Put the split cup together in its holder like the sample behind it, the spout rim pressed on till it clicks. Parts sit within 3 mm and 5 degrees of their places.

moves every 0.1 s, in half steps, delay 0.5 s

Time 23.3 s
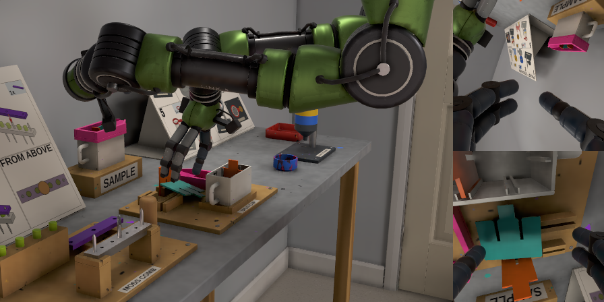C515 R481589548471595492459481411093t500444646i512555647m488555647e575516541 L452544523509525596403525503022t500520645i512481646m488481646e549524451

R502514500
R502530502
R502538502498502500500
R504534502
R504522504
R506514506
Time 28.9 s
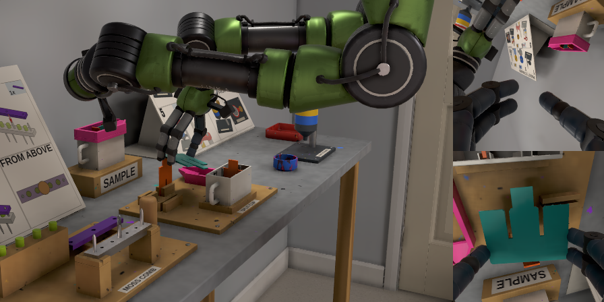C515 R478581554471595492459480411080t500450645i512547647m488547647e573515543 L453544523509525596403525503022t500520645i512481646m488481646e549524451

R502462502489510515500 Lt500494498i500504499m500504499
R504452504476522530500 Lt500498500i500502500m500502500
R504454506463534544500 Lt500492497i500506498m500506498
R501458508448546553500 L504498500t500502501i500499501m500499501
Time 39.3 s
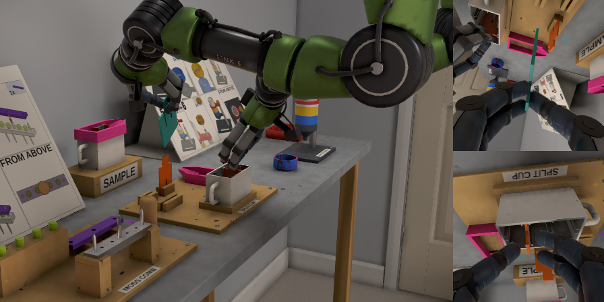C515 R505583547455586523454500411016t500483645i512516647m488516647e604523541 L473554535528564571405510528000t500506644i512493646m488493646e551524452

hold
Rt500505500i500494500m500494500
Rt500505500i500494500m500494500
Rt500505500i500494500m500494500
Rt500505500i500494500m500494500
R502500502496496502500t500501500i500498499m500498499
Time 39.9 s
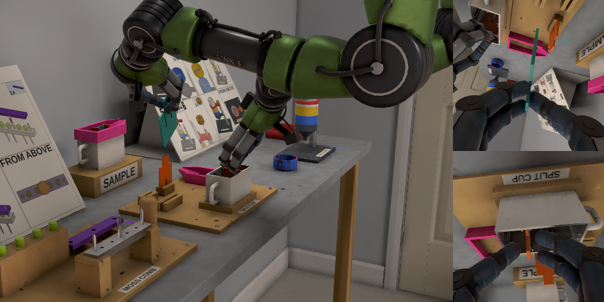C515 R505584547455587523454500411015t500483645i512515647m488515647e604523541 L473553535528564571405510528000t500506644i512493646m488493646e551524452

R502498502492494503500t500511494i500490495m500491495
R504498504490492505500t500523486i500482490m500482490
R504494504487492507500t500530479i500475485m500476486
R504486502t500528481i500476486
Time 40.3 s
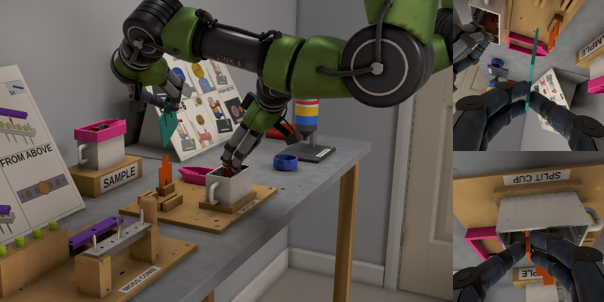C515 R505584547455587523455500411002t500490646i512508647m488509647e604523541 L473553535528564571405510528000t500506644i512493646m488493646e551524452

R504478502t500527483
R502462500 Li500525485m500526484
R502450500
R502440500
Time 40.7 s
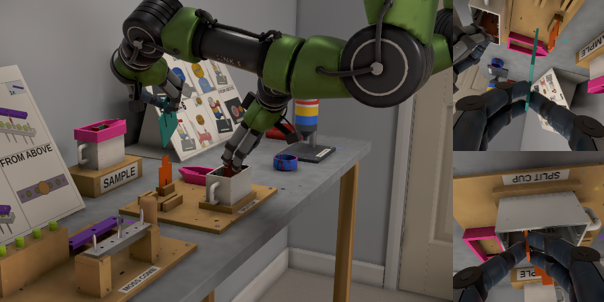C515 R505584547454587519457497410000t500492645i512507647m488506646e606524542 L473554535528564571405510528000t500506644i512493646m488493646e551524452

R502438500
R502436500
R504436500
R509438511
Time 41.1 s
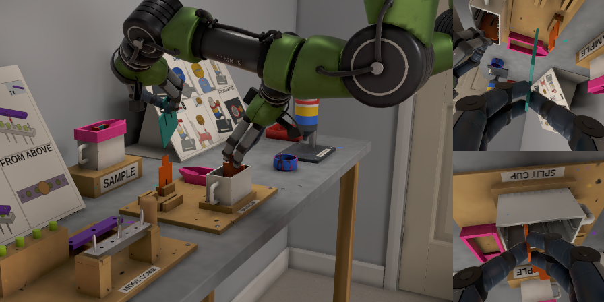C515 R505581547451586514459492409000t500493644i512506646m488506646e609524543 L473553535528564571405510528000t500506644i512493646m488493646e551524452

R516444527 L510500501498500502500
R532460556 L545506511490508505500
R546476585 L587512524479516513500
R559488610 L620520534471524516500
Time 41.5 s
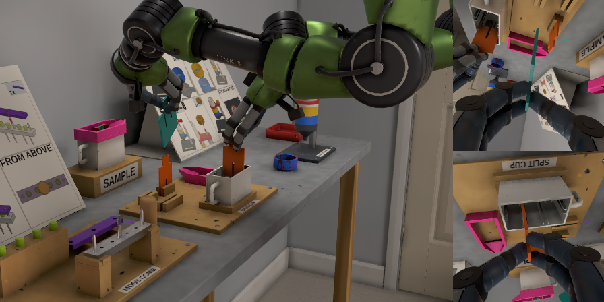C515 R505572547451586514459492409000t500493644i512506646m488506646e609524543 L473554535528564571405510528000t500507644i512493646m488493646e551524452

R564494615 L632526539469528518500
R550498588 L622538534469526516500
R531498550 L602548529471524514500
L573552521477518512500
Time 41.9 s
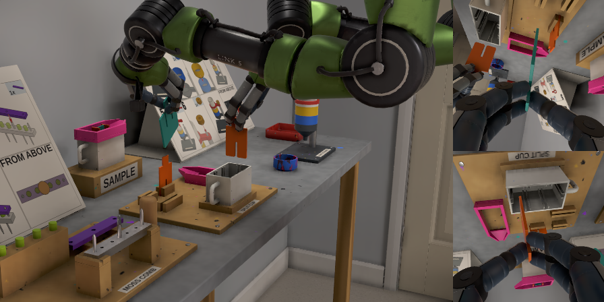C515 R507564550451586514459492409000t500493644i512506646m488506646e611524543 L474554535528565570405510529000t500507644i512493646m488493646e552524452

L547550513483512509500
R500500500 L528536506
hold
hold
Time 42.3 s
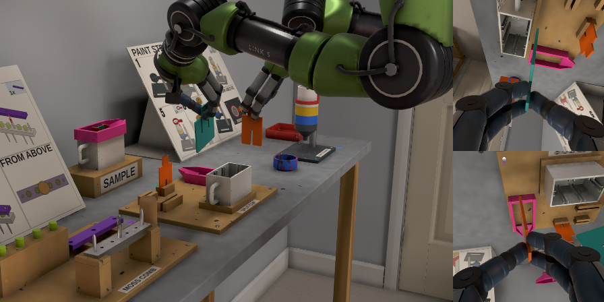C515 R515562567451586514459491409000t500493644i512506646m488506646e621524544 L492558541530578555408507539000t500507644i512493646m488493646e558524448

Lt500476486
hold
Rt500526484i500475485m500476486
hold
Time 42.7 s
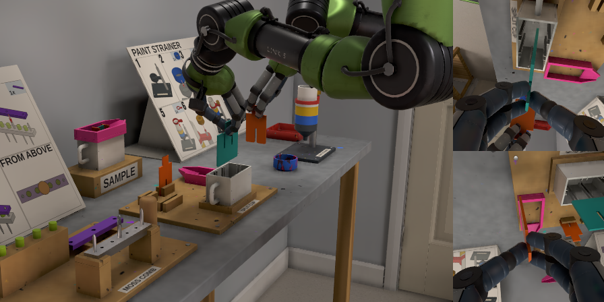C515 R516562570451586514459492409000t500493644i512506646m488506646e622523544 L501566543529585544411507546000t500507644i512493646m488493646e558524446

hold
L500498498
hold
L500500498
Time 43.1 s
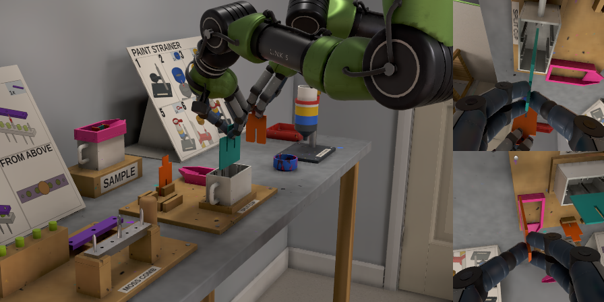C515 R517562570451586514459492409000t500493644i512506646m488506646e622523544 L502567543529585543411507546000t500507644i512494646m488493646e558524446

L500500498
R500500498
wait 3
L502502498498502500500
L502506500
L502514500
L502522500500502500500
L502534498
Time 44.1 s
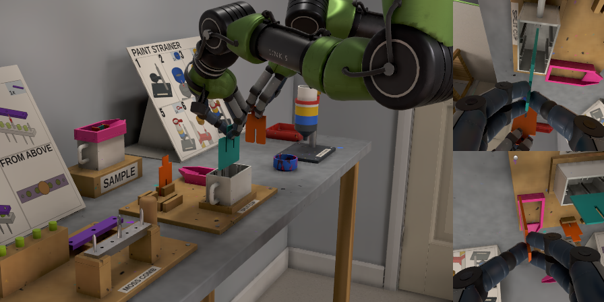C515 R516563569451586514459492409000t500493644i512506646m488506646e622523544 L502567543529585544411507546000t500507644i512494646m488493646e558524446

L502546498
L502556498
L502562498
L502560498
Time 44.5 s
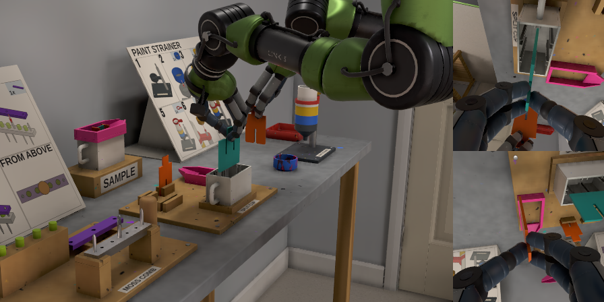C515 R516563569451586514459492409000t500493644i512506646m488506646e622523544 L502568543530585543412508547000t500507644i512494646m488493646e558524447

L500554498
L500540498
L500524500
L502512500
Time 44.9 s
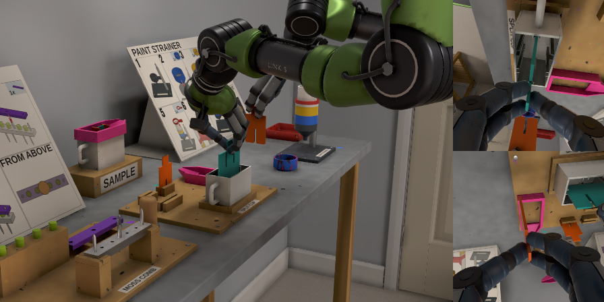C515 R516563569451586514459492409000t500493644i512506646m488506646e622523544 L502575543530585542412508547000t500507644i512494646m488493646e558524447

L502504500
hold
Rt500525485
hold
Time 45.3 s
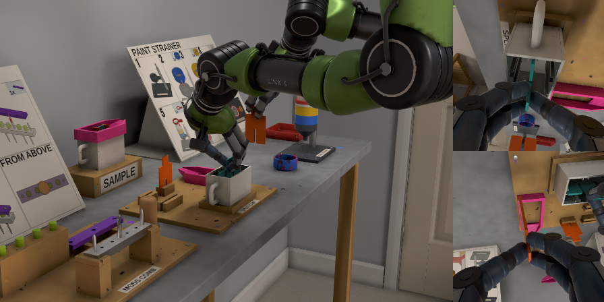C515 R516563569451586514459492409000t500493644i512506646m488506646e622523544 L502584543530585542412508547000t500507644i512494646m488493646e558524447

hold
Lt500487494i500513494m500514493
L502496498t500499500i500501500m500501500
Lt500501500i500499500m500499500
L502492498t500502500i500497500m500497500
L502480498t500503499i500497499m500497499
L500462500t500505500i500495500m500495500
L492442499502500504500t500506500m500495500
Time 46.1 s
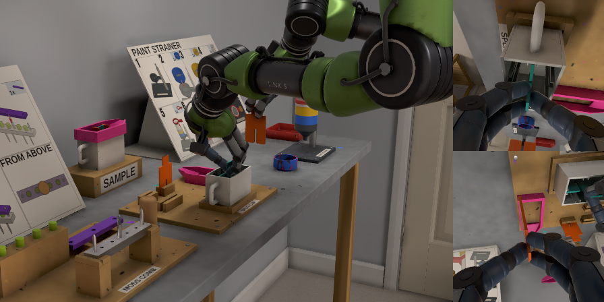C515 R516563569451586514459492409000t500493644i512506646m488506646e622523544 L502585543530585543412508547000t500507644i512493646m488493646e558524447

R500498494 L480426501506502506500t500504501
R488498471 L450420503509500511500i500498500
R474498446498500502500 L417422506511500515500
R461498425 L383444510507498515500
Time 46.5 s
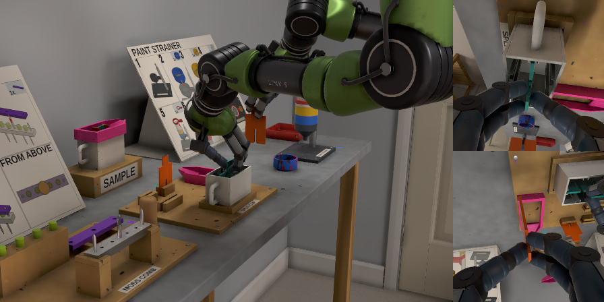C515 R516563569451586514459492409000t500493644i512506646m488506646e622523544 L502583543530585543412508547003t500510644i512490646m488490646e558524447

R456496415496500502500 L361468515501496510500
R456498413496500502500 L349498514496496504500
R458500415 L351514514492496499500
R467506432496500502500 L389516509
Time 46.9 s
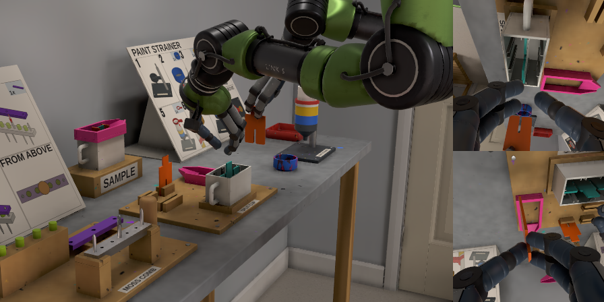C515 R516563568451586514459492409000t500493644i512506646m488506646e622523544 L498573544527585545412503547012t500515645i512486647m488485646e558524447

R477510448
R490510469 L476502500
hold
R502502494498498500500 L502498500
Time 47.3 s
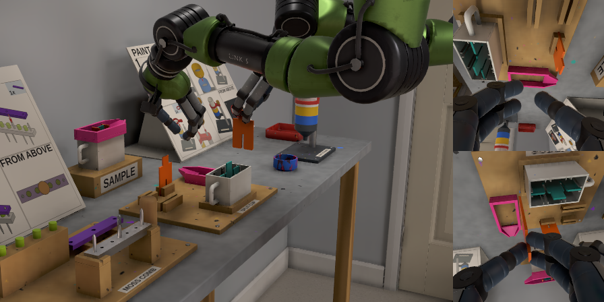C515 R509562555450586513459490409000t500493644i512506646m488506646e615524544 L477568546522586546411498546013t500515645i512486646m488485646e549524455

hold
hold
hold
hold
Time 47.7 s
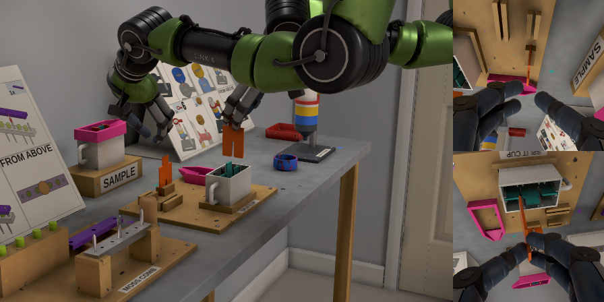C515 R505564547450586512459489410000t500493644i512506646m488506646e610524543 L466570546523587544411500546013t500515645i512486646m488485646e539522462

hold
L504498498
hold
Ri500474484m500475485 L504498500
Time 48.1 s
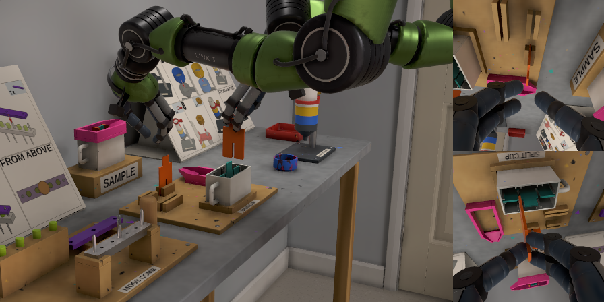C515 R505564547450586511460488409000t500493644i512506646m488506646e609524543 L466570546522587544411500545013t500515645i512486646m488485646e538522462

hold
hold
R500512498
R500526498502500502500
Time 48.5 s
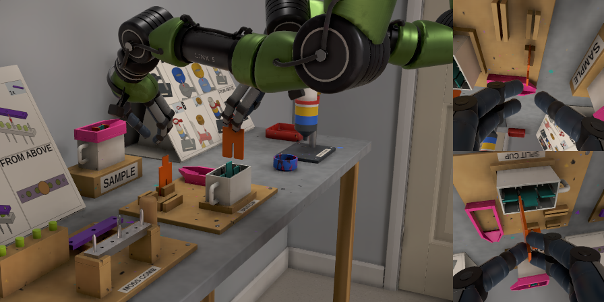C515 R505564547450586511460488409000t500493644i512506646m488506646e610524543 L466570546522587544411500545013t500515645i512486646m488485646e538522462

R500534498
R502536498
R502538498
R504548498
R504556500
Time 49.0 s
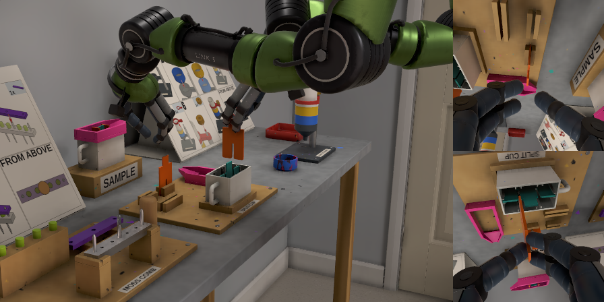C515 R505565547450586511460488409000t500493644i512506646m488506646e610524543 L466570547522587544411500545013t500515645i512486646m488485646e539522462

R504562500
R502558500
R502550498
R502536498
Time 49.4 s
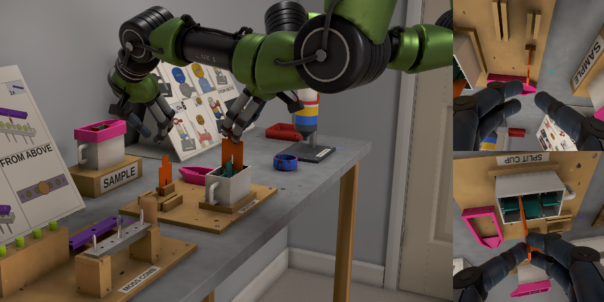C515 R504571547449585512460489409000t500493644i512506646m488506646e610524543 L466570547522587544411500545013t500515645i512486646m488485646e539522462

R502522498
Rt500524486
R502504500
hold
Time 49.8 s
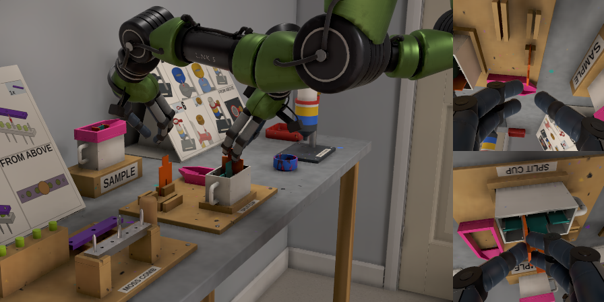C515 R505580547449585512460489409000t500493644i512506646m488506646e610524543 L466570547522587544411500545013t500515645i512486646m488485646e539522462

hold
hold
hold
Rt500519490i500480489m500481490 Lt500503500i500497500m500498500
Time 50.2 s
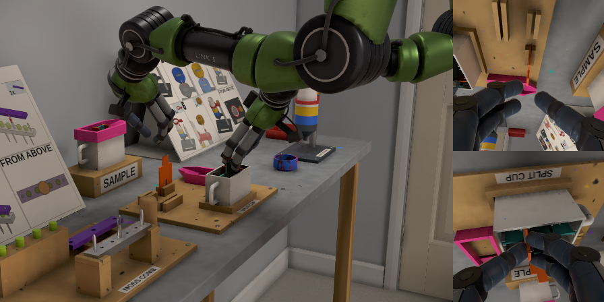C515 R505584547449585512460489409000t500493644i512506646m488506646e610524543 L466570547522587544411500545013t500515645i512486646m488485646e539522462

R502502500t500507497i500493497m500493497
R502500500t500499500i500501500m500501500 Lm500498500
R502494500t500498500i500502500m500502500 L506502504
R502478500t500497500i500503500m500503500 L516522527
R502458500496498498500t500496500i500504500m500504500 L529544552
R501444508484490495500t500494501i500506500m500506500 L530558556
R502438524470478492500t500496501 L525562544
R504434562456462495500m500503500 L516560525
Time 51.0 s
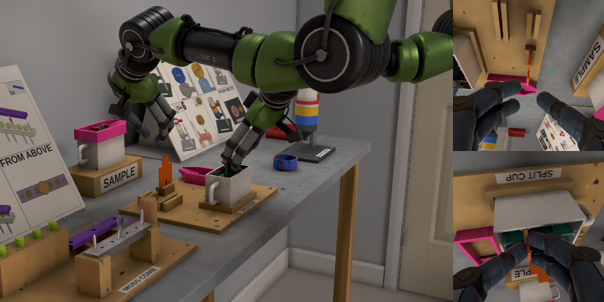C515 R505584547449585512460489409000t500492644i512507646m488507646e610524543 L466570547522587544411500545017t500518645i512483646m488484647e539522462

R507430601448452500500 L509556513502500500500
R511426639453450513500 L506540504
R513426661462452524500
R516428675480458533500 L502508498500500500500
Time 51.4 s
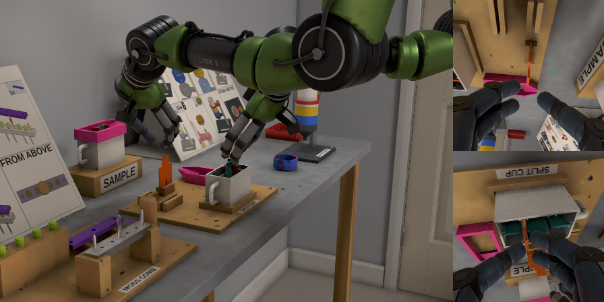C515 R505579547450586509461487409007t500487644i512511647m488511646e610524543 L469575552523587544411500546018t500518645i512483646m488483647e538521464

R518430680491462538500t500499500
R518434682505464542500
R518436682515464545500
R518438680527464548500
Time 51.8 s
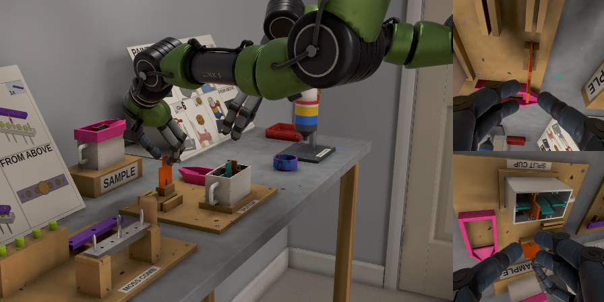C515 R505570558454586477480465409012t500485645i512514647m488514646e613524544 L470584556523587544411500546018t500518645i512483646m488483647e537521466

R518438680537464549500
R518438674551464554500
R517442660556464554500
R514456615547474541500
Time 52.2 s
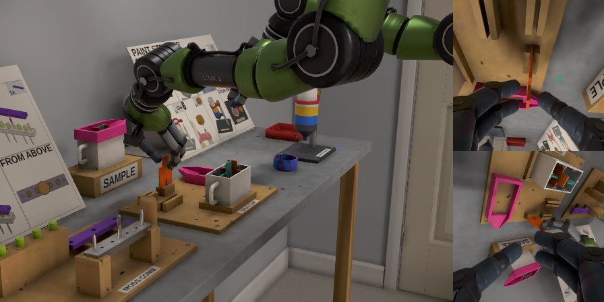C515 R507559585447573458507454411013t500484645i512515647m488514646e610524546 L470585556523587544411500546018t500518645i512483646m488483647e537521466

R510474567
R504488526515496511500
hold
hold
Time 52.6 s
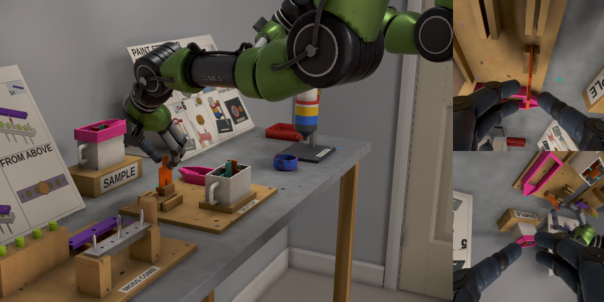C515 R508549612438565457535474410013t500484645i512515647m488514646e604523555 L470585556523587544411500546018t500518645i512483646m488483647e537521466

hold
hold
hold
R502500496 L500498498
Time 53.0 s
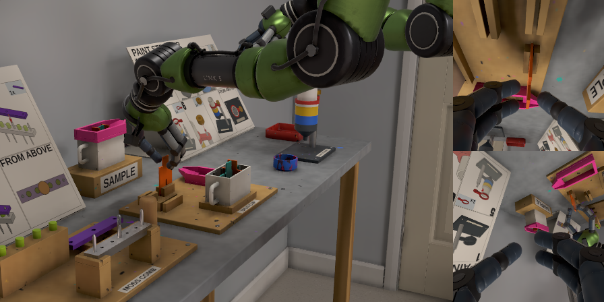C515 R510544627431561462548499412013t500484645i512515647m488514646e603522560 L471585556523587544411500546018t500518645i512483646m488483647e537521466

L498498498
R502498494
hold
hold
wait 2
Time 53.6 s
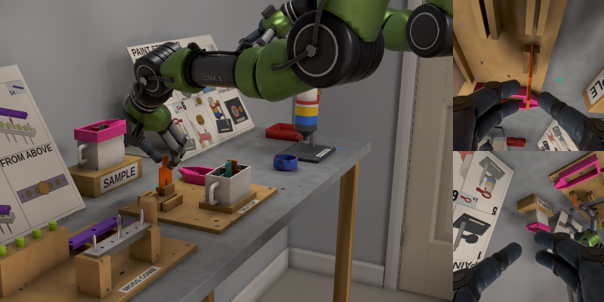C515 R510544627430561463547500412013t500484645i512515647m488514646e603522560 L470585556523587544411500546018t500518645i512483646m488483647e537521466

L502498498t500495500i500505500m500505500
L504498498
Lm500505500
Lt500495500i500505500m500505500
Lt500495500i500505500m500505500
Lt500495500i500505500m500505500
